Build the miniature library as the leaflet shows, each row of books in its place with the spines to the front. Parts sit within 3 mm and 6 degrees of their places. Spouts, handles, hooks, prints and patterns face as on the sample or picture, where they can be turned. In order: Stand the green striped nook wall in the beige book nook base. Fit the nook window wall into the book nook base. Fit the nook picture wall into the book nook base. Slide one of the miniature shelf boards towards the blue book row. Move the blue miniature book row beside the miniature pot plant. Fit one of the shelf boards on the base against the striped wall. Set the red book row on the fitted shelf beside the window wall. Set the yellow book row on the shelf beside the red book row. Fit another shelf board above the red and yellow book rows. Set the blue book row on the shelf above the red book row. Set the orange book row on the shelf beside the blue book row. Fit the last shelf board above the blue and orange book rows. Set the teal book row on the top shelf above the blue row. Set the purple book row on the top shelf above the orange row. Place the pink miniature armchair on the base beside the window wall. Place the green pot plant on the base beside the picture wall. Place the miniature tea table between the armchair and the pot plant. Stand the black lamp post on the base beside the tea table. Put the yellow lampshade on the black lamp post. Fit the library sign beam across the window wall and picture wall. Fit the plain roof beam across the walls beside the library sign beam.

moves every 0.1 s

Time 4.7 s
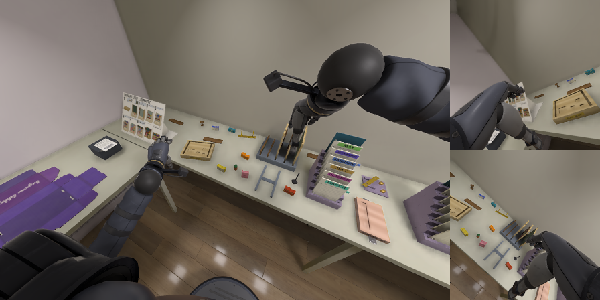C544 R548564331500600500531500595096t515488623i521606624m504606625r487607622l472604602e611533271 L439614364492577563509564424096t515512623i521394624m504394625r487393622l472396602e408625251 E518544

B500500546
B500500552
L499500500 B500500557
R499499500 B500500562
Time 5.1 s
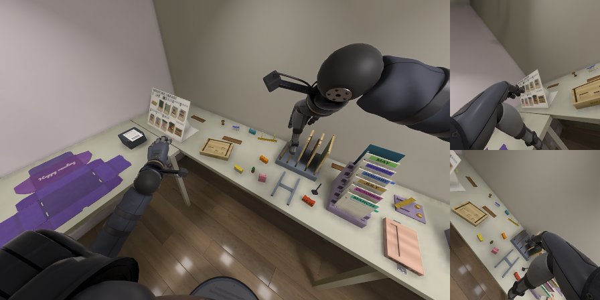C544 R548564331500600500531500595096t515488623i521606624m504606625r487607622l472604602e611533271 L439614364492577563509564424096t515512623i521394624m504394625r487393622l472396602e407624250 E518544

R499499500 B500500566
L499499500501499500500 B500500570
R499500500 B500500574
L500500499500500500500 B500500577
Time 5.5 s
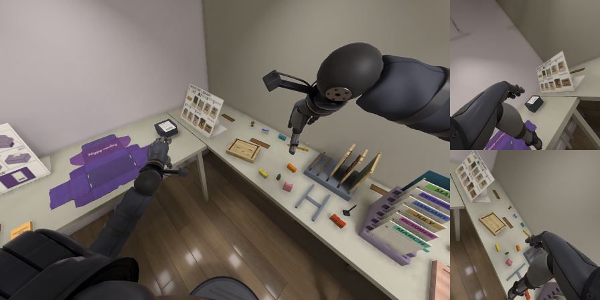C544 R548564331500600500531500595096t515488623i521606624m504606625r487607622l472604602e611533272 L438614364492576564510565424096t515512623i521394624m504394625r487393622l472396602e408625250 E518544

L500500499 B500500580
B500500582
B500500584
B500500585
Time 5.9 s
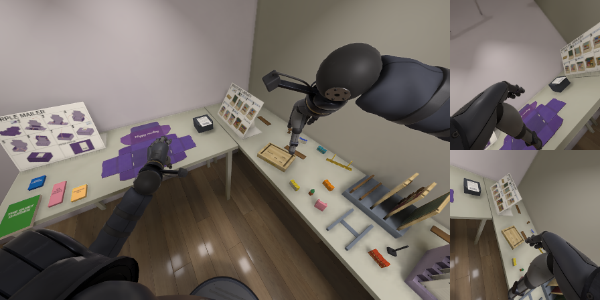C544 R547564331500600500531500595096t515488623i521606624m504606625r487607622l472604602e611533272 L439614364492577564509564424096t515512623i521394624m504394625r487393622l472396602e408625250 E518544

B500500586
B500500586
B500500585
B500500584
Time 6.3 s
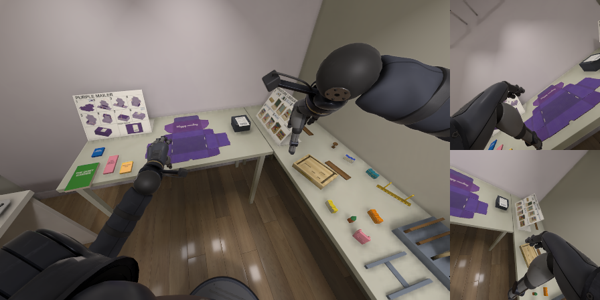C544 R547564331500600500531500595096t515488623i521606624m504606625r487607622l472604602e611533272 L439614364492577564509564424096t515512623i521394624m504394625r487393622l472396602e408625250 E518544

B500500583
B500500581
B500500578
B500500575
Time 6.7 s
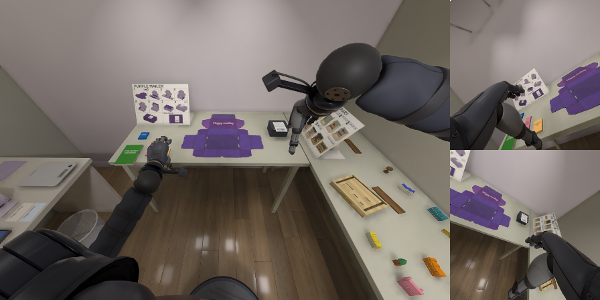C544 R547564331500600500531500595096t515488623i521606624m504606625r487607622l472604602e611533272 L439614364492577564509564424096t515512623i521394624m504394625r487393622l472396602e408625250 E518544

B500500572
B500500568
B500500563
B500500558
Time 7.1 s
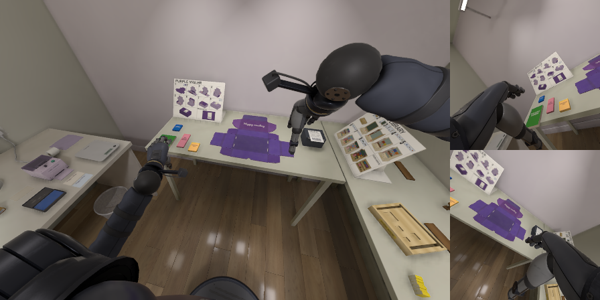C544 R547564331500600500531500595096t515488623i521606624m504606625r487607622l472604602e611533272 L439614364492577564509564424096t515512623i521394624m504394625r487393622l472396602e408625250 E518544

L501500500 B500500553
B500500547
B500500541
R501500499 B500500536
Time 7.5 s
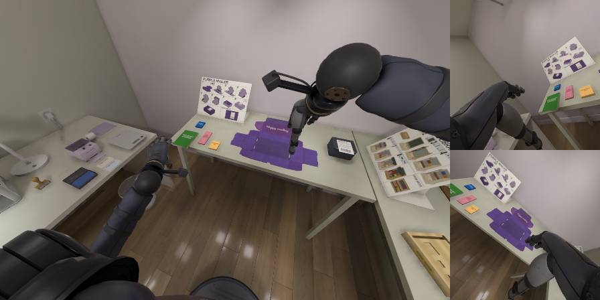C544 R547564331500600500531500595096t515488623i521606624m504606625r487607622l472604602e611533272 L439614364492577564509564424096t515512623i521394624m504394625r487393622l472396602e408625250 E518544

L501499500 B500500530
R501500500 B500500523
R501500500 B500500516
R502500499 L501500500 B500500509
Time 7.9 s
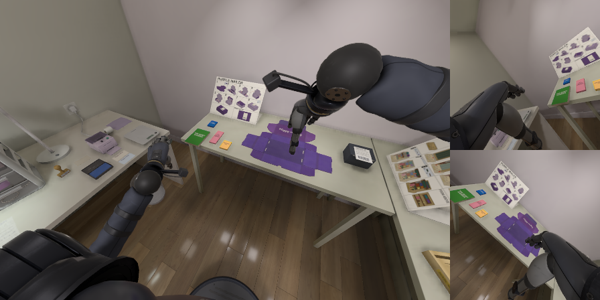C544 R548564331500600500531500595096t515488623i521606624m504606625r487607622l472604602e611533272 L439614364492577564509564424096t515512623i521394624m504394625r487393622l472396602e408625250 E518544

hold
L501500500 B502500495
B506500487
B510500479
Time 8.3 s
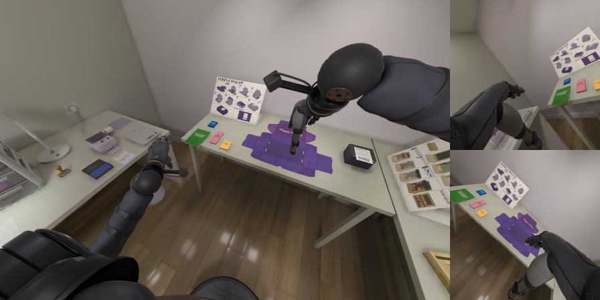C544 R548564331500600500531500595096t515488623i521606624m504606625r487607622l472604602e612533272 L439614365492577564510564424096t515512623i521394624m504394625r487393622l472396602e409625251 E518544

L502500502 B514500472
B517500464
R502500501 B521499457
L501500500 B524499451
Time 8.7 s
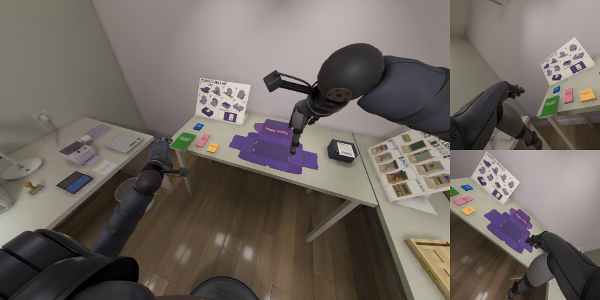C544 R548564331500600500531500595096t515488623i521606624m504606625r487607622l472604602e612533271 L439614365492577564510564424096t515512623i521394624m504394625r487393622l472396602e409625251 E518544

B527499446
B530498440
R501500500 L501500501500501500500 B532498433
B534498430
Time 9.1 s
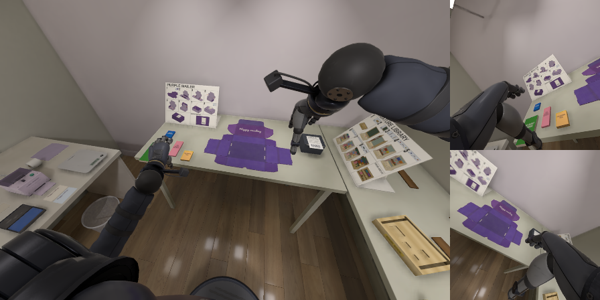C544 R548564331500600500531500595096t515488623i521606624m504606625r487607622l472604602e612533271 L440614365492577564509564424096t515512623i521394624m504394625r487393622l472396602e409625251 E518544

B537498427
B539497423
L501500500 B539497419
B540497418
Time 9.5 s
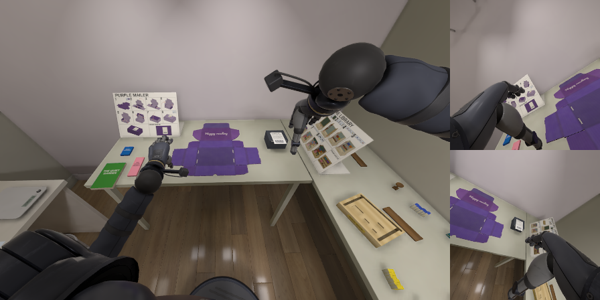C544 R548564331500600500531500595096t515488623i521606624m504606625r487607622l472604602e612533271 L440614365493577564509564424096t515512623i521394624m504394625r487393622l472396602e408625250 E518544

B541497418
B542496416
B542496416
B541496418
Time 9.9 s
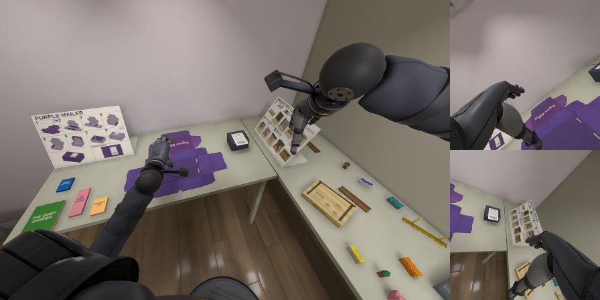C544 R548564331500600500531500595096t515488623i521606624m504606625r487607622l472604602e612533271 L440614365493577564509564424096t515512623i521394624m504394625r487393622l472396602e408625251 E518544

B540497421
B539497422
B538497424
B536497427
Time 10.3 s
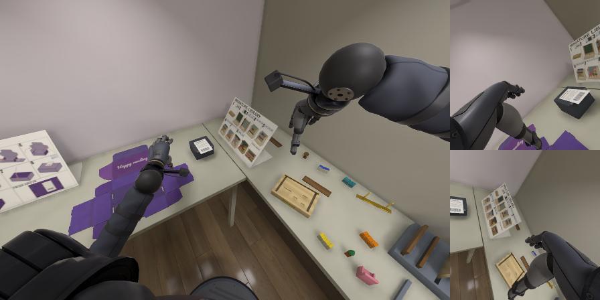C544 R548564331500600500531500595096t515488623i521606624m504606625r487607622l472604602e612533271 L440614365493577564509564424096t515512623i521394624m504394625r487393622l472396602e408625251 E518544

B534497433
B531497438
B528498443
B526498450
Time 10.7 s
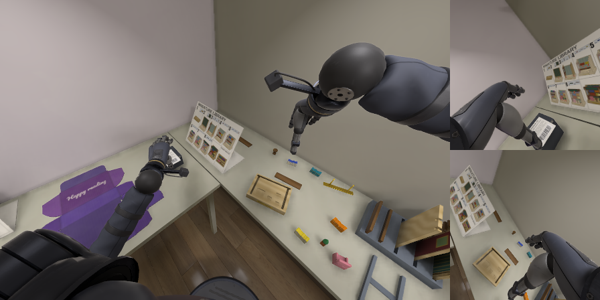C544 R548564331500600500531500595096t515488623i521606624m504606625r487607622l472604602e611533271 L440614365492577564509564424096t515512623i521394624m504394625r487393622l472396602e408625250 E518544

B523498455
L499500499 B520498461
B516499468
R499500499 B512499475
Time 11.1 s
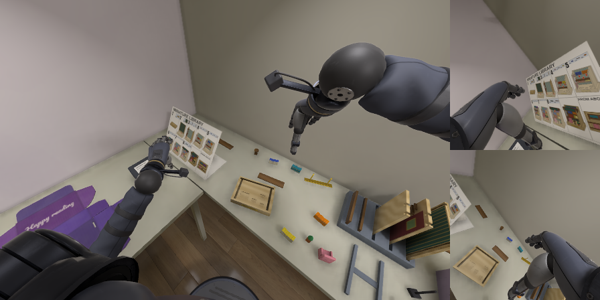C544 R548564331500600500531500595096t515488623i521606624m504606625r487607622l472604602e611533271 L439614364492577564509564424096t515512623i521394624m504394625r487393622l472396602e408625250 E518544

L498499499 B508499482
R498499499 B505499488
R498499499 L498500499500499500500
L499500499
